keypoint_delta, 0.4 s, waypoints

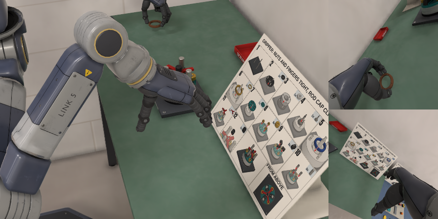R 2 537 619, 0 100 0, 96 0 28, 96, tips 15 -12 123, 21 106 124, 4 106 125, -13 107 122, -28 104 102. L -48 806 1503, 2 100 -1, -96 3 28, 47, tips 15 -11 124, 24 -73 126, 6 -73 126, -10 -41 63, -21 -39 57. Base. Camera 865, -1 64 77, 100 2 0

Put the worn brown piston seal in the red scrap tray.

R500500499501501501501501501t500500500 L501500500513499496485500503t500495500i500502500m500502499r500501501l500500500 B523523432
